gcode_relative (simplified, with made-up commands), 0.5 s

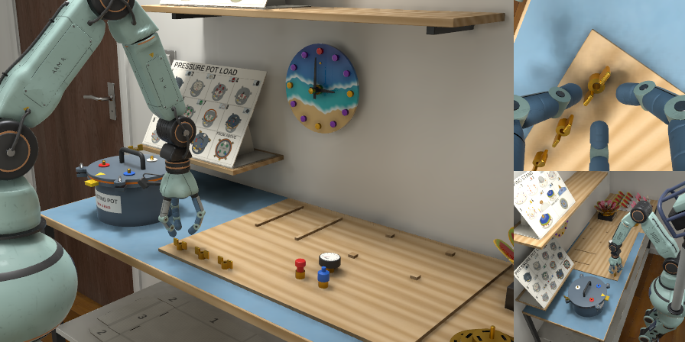R 387 -67 63, 0 -1 -100, 100 6 0, 36, tips 0 -26 146, 22 13 147, -23 13 147. Base. Camera -556 -1195 658, 70 65 -29, 68 -74 0

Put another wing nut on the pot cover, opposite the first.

G91 G1 X-2.0 Y-0.5 Z-25.1 A0.1 B-0.3 C-2.8 S35.8
